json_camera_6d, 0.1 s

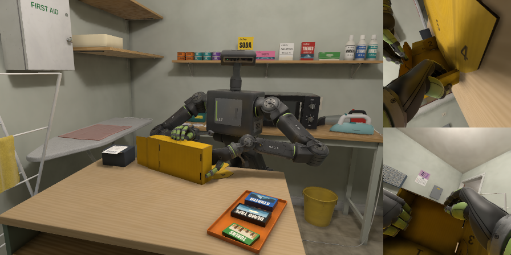R -38 67 1126, -18 59 -79, -25 -80 -54, 2, tips 15 55 122, 21 70 124, 3 74 128, -13 75 122, -27 72 109. L 55 192 1039, -51 61 -61, 79 6 -60, 12, tips 15 -40 122, 21 -67 125, 4 -68 124, -12 -70 121, -27 -71 109. Base. Camera 445, 1 -98 -21
{"right": {"position": [-0.038, 0.067, 1.126], "rotation": [0.951, -0.096, -0.294, -0.249, -0.801, -0.544], "gripper": 0.002, "thumb": [0.015, 0.055, 0.122], "index": [0.021, 0.070, 0.124], "middle": [0.003, 0.074, 0.128], "ring": [-0.013, 0.075, 0.122], "little": [-0.027, 0.072, 0.109]}, "left": {"position": [0.055, 0.192, 1.039], "rotation": [0.336, 0.788, 0.516, 0.795, 0.057, -0.604], "gripper": 0.012, "thumb": [0.015, -0.040, 0.122], "index": [0.021, -0.067, 0.125], "middle": [0.004, -0.068, 0.124], "ring": [-0.012, -0.070, 0.121], "little": [-0.027, -0.071, 0.109]}, "base": [0.000, 0.000, 0.000]}

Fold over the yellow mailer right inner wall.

{"right": {"position": [-0.038, 0.077, 1.126], "rotation": [0.947, -0.110, -0.302, -0.271, -0.778, -0.566], "gripper": 0.000, "thumb": [0.018, 0.073, 0.112], "index": [0.021, 0.064, 0.123], "middle": [0.004, 0.052, 0.121], "ring": [-0.012, 0.069, 0.121], "little": [-0.027, 0.069, 0.109]}, "left": {"position": [0.055, 0.192, 1.040], "rotation": [0.337, 0.787, 0.516, 0.794, 0.057, -0.605], "gripper": 0.000, "thumb": [0.018, -0.062, 0.111], "index": [0.020, -0.051, 0.120], "middle": [0.004, -0.061, 0.122], "ring": [-0.012, -0.068, 0.121], "little": [-0.027, -0.069, 0.109]}, "base": [0.000, 0.000, 0.000]}
